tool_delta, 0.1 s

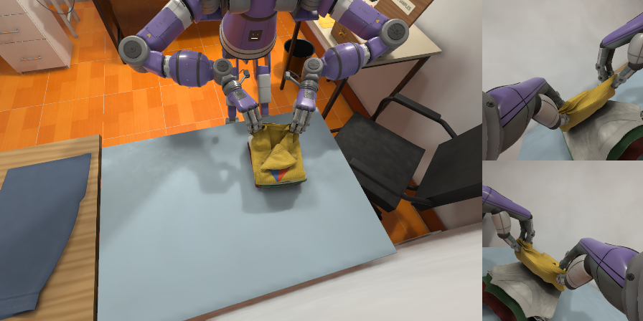R 75 625 474, 37 78 -51, 33 -62 -71, 2, tips 15 40 124, 22 58 125, 4 57 125, -13 52 122. L 206 630 476, -21 78 -59, 11 62 77, 3, tips 16 -39 124, 21 -57 126, 4 -57 125, -13 -51 122. Base. Camera 758, 3 88 48, 100 -4 0

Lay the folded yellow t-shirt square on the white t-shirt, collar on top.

R501488508498500499498t501510497i499493497m501497498r500500500 L500511507502500501497t500495499i500505498m500502499r500500500 B500500500
